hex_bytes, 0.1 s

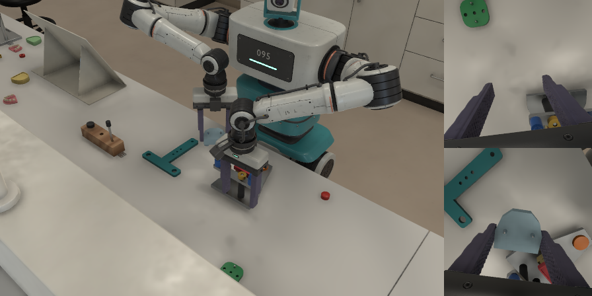R -16 840 1108, -1 100 -1, 100 1 5, 69. L 55 831 840, 0 100 1, -79 0 61, 78. Base. Camera 966, 1 62 78, 100 -1 0

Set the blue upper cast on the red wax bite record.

7548FB7DD7FE8079AE89F8EA78387A80A7F97F963C800800800
